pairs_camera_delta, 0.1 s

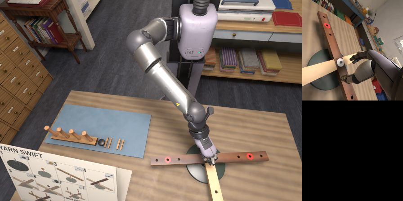R 205 201 618, 5 56 82, 49 70 -51, 49, tips 12 8 105, 20 70 106, 6 70 106, -8 34 55. Base. Camera 756, -5 -56 -83

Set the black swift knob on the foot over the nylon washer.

position x=-70 y=-16 z=+0 rotation rx=+0.6 ry=+3.8 rz=+5.7 grip=+1 thumb thumb_x=+0 thumb_y=-1 thumb_z=+0 index index_x=+0 index_y=+0 index_z=+0 middle middle_x=+0 middle_y=+0 middle_z=+0 ring ring_x=+0 ring_y=+0 ring_z=+0 | base forward=+0 left=+0 turn_left=+0.0
